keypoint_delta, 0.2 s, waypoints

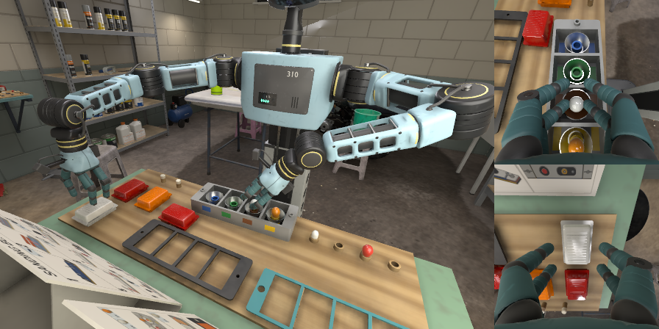R -416 380 525, 0 100 0, -91 0 42, 63, tips 19 -40 131, 19 40 131, -19 40 131, -19 -40 131. L 26 387 537, -57 79 23, 38 0 92, 19, tips 19 18 131, 19 -17 131, -19 -18 131, -19 18 131. Base. Camera 464, 2 47 89, 100 -4 0

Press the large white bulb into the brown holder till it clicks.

R500500500504500498496500502t500500500i500500500m500500500r500500500 L500502500499501495503501503t500500500i500500500m500507497r500493498 B500500500
